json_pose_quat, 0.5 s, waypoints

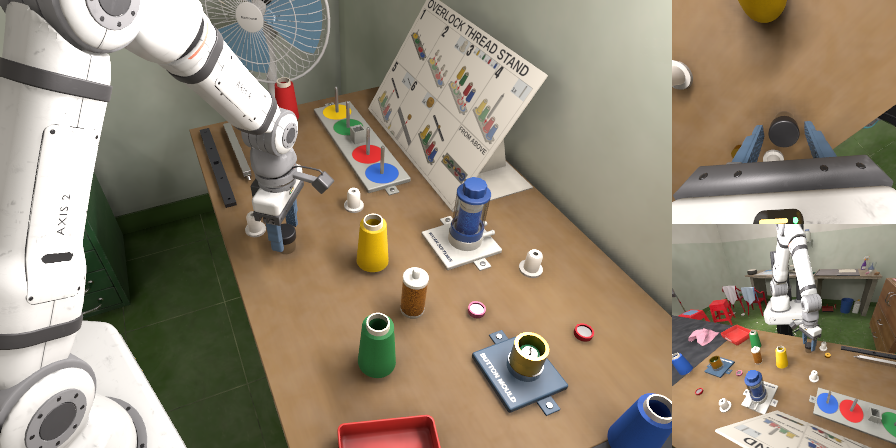R 492 183 42, 0 1 -100, -84 -54 0, 58. Camera 166 -416 701, 43 58 -69, 78 -62 -4
{"arm": {"position": [0.492, 0.183, 0.042], "rotation": [0.003, -0.878, 0.479, 0.002], "gripper": 0.058}}

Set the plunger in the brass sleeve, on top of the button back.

{"arm": {"position": [0.492, 0.183, 0.043], "rotation": [0.003, -0.878, 0.479, 0.001], "gripper": 0.036}}
